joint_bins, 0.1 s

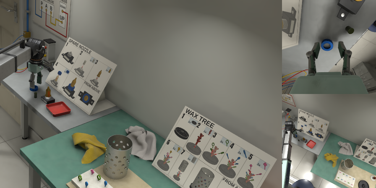R joints -31 90 119 119 0 -90 -86, 649 358 45, 0 -1 -100, -89 -46 0, 57. Torso joints 599. Camera -167 -1031 922, 69 55 -47, 68 -71 17

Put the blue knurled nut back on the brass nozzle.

128 128 129 129 128 128 109 151 128
